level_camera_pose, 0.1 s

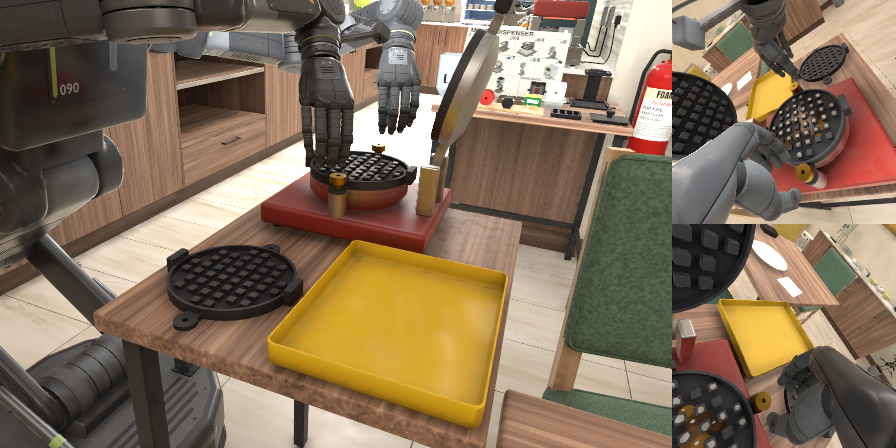R 7 217 732, 0 100 1, 21 1 -98, 35, tips 15 22 124, 21 72 125, 4 72 126, -12 73 122, -28 75 109. L 104 215 934, 0 100 -1, 6 1 100, 35, tips 15 -22 125, 21 -71 125, 4 -72 125, -12 -72 122, -27 -75 109. Base. Camera 1116, 2 42 91, 100 -5 0
R502554433500600501521501402035t500500500i500500500m500500500r500500500l500500500 L526554483500600499506501600035t500500500i500500500m500500500r500500500l500500500 B500500500

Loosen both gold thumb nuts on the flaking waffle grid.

R503556433500600500511500401036t500500499m500499499 L524556482500600499519501598035t500500499m500501499
